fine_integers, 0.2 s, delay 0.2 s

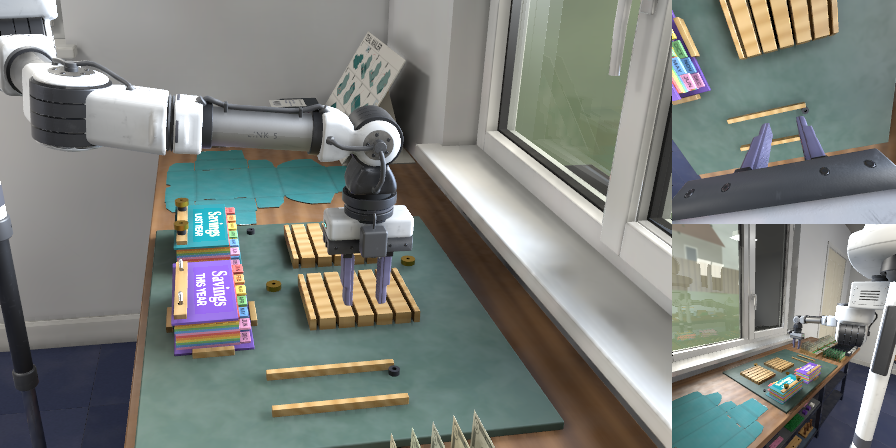R 724 -374 131, -1 1 -100, 100 0 -1, 35. Base. Camera 521 -1247 627, 17 90 -40, 98 -17 2
72374,-37438,13117,-22129,-22076,-5,3490,0,0,0

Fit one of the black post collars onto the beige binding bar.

76244,-39938,9457,-22199,-22146,26,3490,0,-14,-1
